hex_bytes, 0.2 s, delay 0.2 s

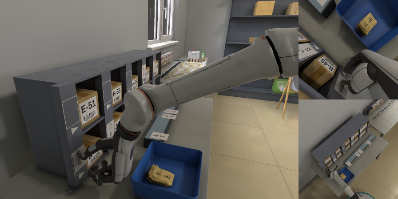R -182 400 460, -89 42 14, 42 91 -7, 35, tips 25 36 177, 34 93 178, 9 93 178, -14 57 93, -30 55 84. Base. Camera 485, 0 36 93, 100 -1 0

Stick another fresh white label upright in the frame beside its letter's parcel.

8798AA80E6D87E283FC298008008008008008008008008008008008008008008007FC7FF7FF
